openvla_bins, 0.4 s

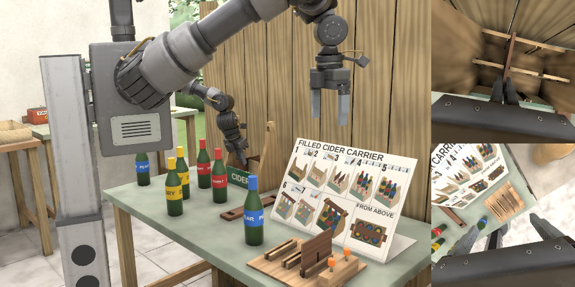R 284 -68 1005, 4 97 23, 29 21 -93, 110. L 120 79 1753, 35 84 42, 59 16 -80, 5. Camera 592, -5 -97 -23

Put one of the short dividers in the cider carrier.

128 128 128 128 128 128 255 128 133 129 128 128 128 1
